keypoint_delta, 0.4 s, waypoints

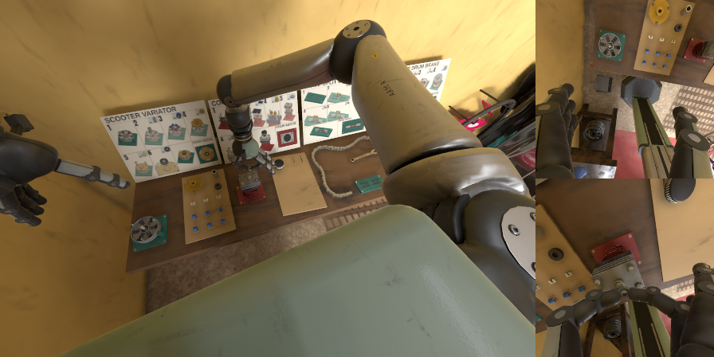R -68 571 414, 7 99 -13, 100 -7 -1, 7, tips 0 -14 128, 23 90 139, 0 11 131, -23 90 139. L -369 316 164, 0 100 0, 92 0 39, 126, tips 0 76 145, 23 -74 147, 0 -74 147, -23 -74 147. Base. Head -23 57. Camera 737, 0 84 54, 100 0 0

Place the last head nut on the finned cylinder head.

R468500455515500497501500507t500502499i500500500m500497499r500500500 L500500499500500501500500501 B500500500
